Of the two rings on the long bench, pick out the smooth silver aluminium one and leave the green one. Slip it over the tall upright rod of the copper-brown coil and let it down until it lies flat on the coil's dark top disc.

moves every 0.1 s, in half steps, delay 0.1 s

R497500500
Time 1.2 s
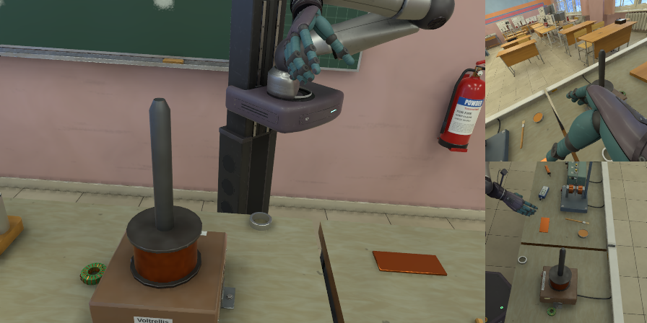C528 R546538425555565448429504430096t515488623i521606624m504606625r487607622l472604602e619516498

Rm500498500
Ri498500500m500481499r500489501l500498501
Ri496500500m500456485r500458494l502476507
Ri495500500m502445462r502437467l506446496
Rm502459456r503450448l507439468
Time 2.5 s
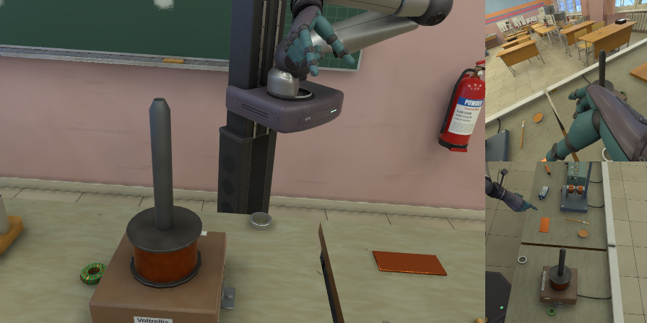C528 R546538425555565448429504430072t515488623i515605624m506544575r490541566l479539560e618514501

R496500502t500504501i500496501e472438576
R493506505500504500500t500505501e482462558
R491514511503510500500t500505501i500495501
R484530518504518501500t500505501i500494501e516522524
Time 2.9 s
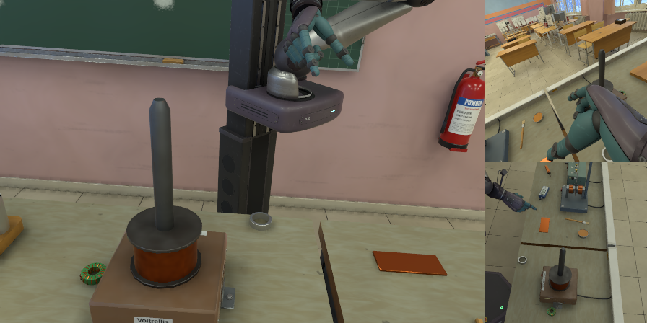C528 R546538425555565448428504430065t515492624i516602625m506544575r490541566l479539560e614505512

R482548527507528501500t500518503i500481503m500500498r500500498l500500498e529544525
R481566534510536501500t500506501i500494501m500500499r500500499l500500499e543570526
R479580540513544503500t500517501i500484501m500500498r500500498l500500498
R478588541513548503500t500496499i500504499m500500501r500500501l500500501
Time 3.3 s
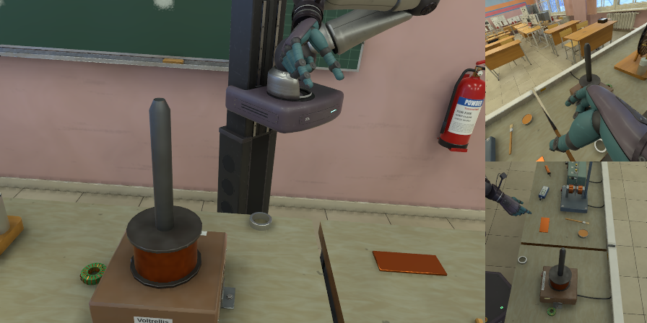C528 R543546429546568443418507443048t515503626i515589627m506544573r490540565l479539559e618510516

R478592541513550503500t500509500i500490500m500500498r500500499l500500499
R479594540514550502500t500489498i500512498m500500501r500500501l500500501
R479594540514550502500e536640528
R479594537513552503500
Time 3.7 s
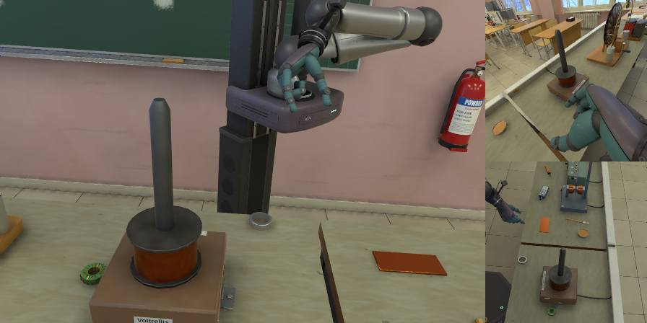C528 R539562436528573438406509468047t515504625i515589626m506544573r490540565l479539559e626530520

R480596536513552503500
R480596533513552503500
R480596530514550502500e499622526
R479598527514550502500e493612518
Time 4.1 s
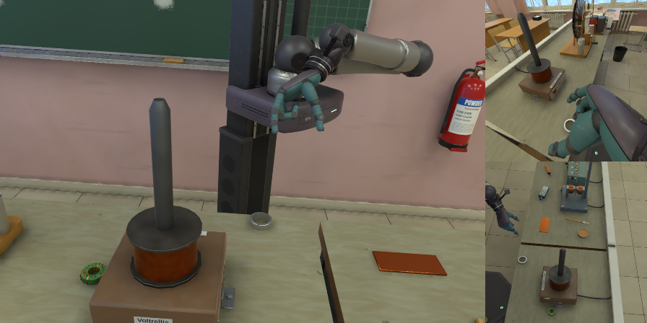C528 R536578441509578438400508496057t515497624i515596625m506544574r490540566l479539559e629553526

R481598526514552502500e488600511
R481600523514552502500e487586502
R479600519514552502500e488572487
R478598513514550502500e491562477
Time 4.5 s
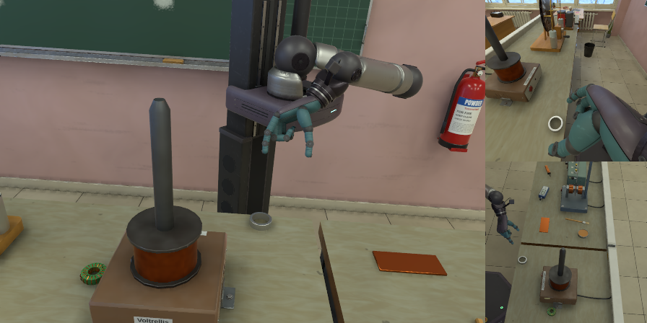C528 R533594445491582444403506525057t515497624i515596625m506544574r490540566l479539559e628570528

R479594506513548503500e492548464
R480584499511542502500e498520451
R481572494510536501500e504494443
R485554493508528499500e506486447
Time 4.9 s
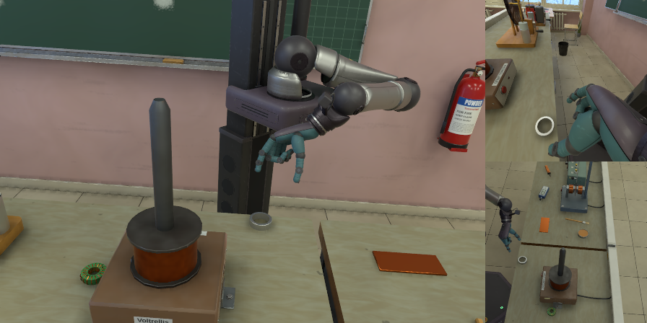C528 R529609446476586454413502549057t515497624i515596625m506544574r490540566l479539559e626578523

R489538491506520500500
hold
R494510498
hold
